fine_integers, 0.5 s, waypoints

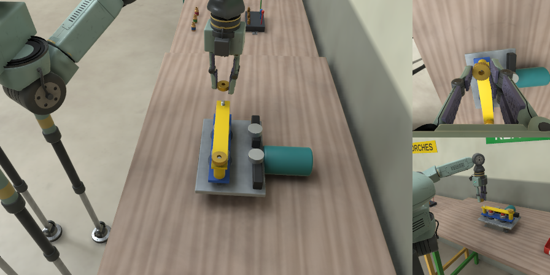R 696 28 186, 0 0 -100, 99 -12 0, 30. Base. Camera 708 -646 670, -6 70 -71, 100 7 -1
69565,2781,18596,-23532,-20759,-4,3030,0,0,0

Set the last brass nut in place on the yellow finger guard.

69496,971,17196,-21311,-23138,26,2879,-2,48,4
